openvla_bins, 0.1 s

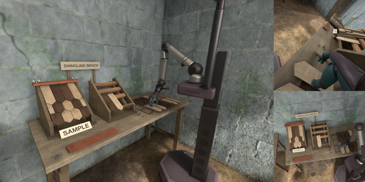R 169 136 1298, -4 97 25, -71 14 -69, 63, tips 15 8 124, 24 86 125, 6 86 125, -10 40 66, -21 39 59. Base. Camera 1264, 4 -97 -25

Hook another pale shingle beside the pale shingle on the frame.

130 130 129 128 128 128 167 128 128 128 128 128 128 128 128 128 128 128 128 128 128 128 128 128 128
